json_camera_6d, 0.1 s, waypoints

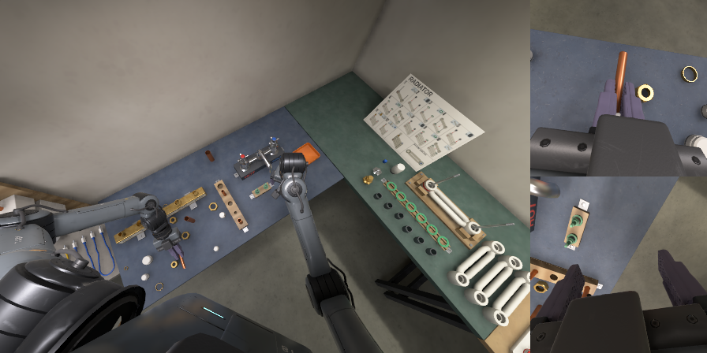R 82 38 749, 0 36 93, 93 35 -14, 94. L -379 345 806, 28 86 43, -88 41 -24, 11. Base. Head 22 69. Camera 943, 0 -36 -93
{"right": {"position": [0.082, 0.038, 0.749], "rotation": [0.373, -0.864, 0.337, 0.928, 0.348, -0.135], "gripper": 0.094}, "left": {"position": [-0.379, 0.345, 0.806], "rotation": [0.380, 0.310, -0.872, -0.882, 0.406, -0.240], "gripper": 0.011}, "base": [0.000, 0.000, 0.000], "head": [0.382, 1.199]}

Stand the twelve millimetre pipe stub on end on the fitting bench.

{"right": {"position": [0.082, 0.038, 0.749], "rotation": [0.374, -0.864, 0.337, 0.928, 0.348, -0.136], "gripper": 0.094}, "left": {"position": [-0.361, 0.323, 0.785], "rotation": [0.685, 0.128, -0.717, -0.670, 0.495, -0.553], "gripper": 0.000}, "base": [0.000, 0.000, 0.000], "head": [0.400, 1.196]}
